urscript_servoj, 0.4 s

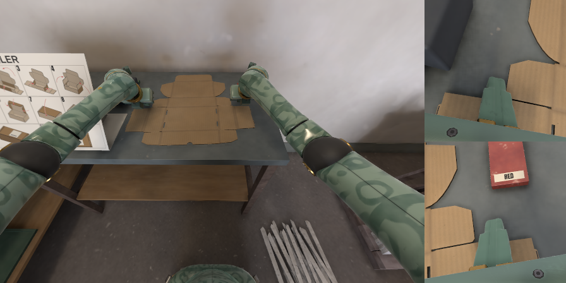R joints 71 5 -42 53 41 -76 50, 766 -120 30, 62 3 -78, 5 -100 0, 0. L joints 71 29 -53 62 59 -72 50, 750 285 22, 60 3 -80, 5 -100 0, 0. Torso joints 238. Base. Head 0 52. Camera 186 0 465, 62 0 -78, 0 -100 0
servoj([1.2327, 0.0888, -0.7323, 0.9179, 0.7219, -1.3257, 0.8749]) # right
rq_move(255) # right
servoj([1.2432, 0.5002, -0.9194, 1.0891, 1.0255, -1.2625, 0.8776]) # left
rq_move(255) # left
set_torso([0.238])
set_base([0.000, 0.000, 0.0000])
set_head([0.0005, 0.9009])

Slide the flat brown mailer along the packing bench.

servoj([1.2280, 0.0798, -0.7419, 0.8781, 0.7048, -1.2787, 0.8585]) # right
servoj([1.2285, 0.4888, -0.9241, 1.0616, 1.0050, -1.2248, 0.8626]) # left
set_head([-0.0006, 0.9013])
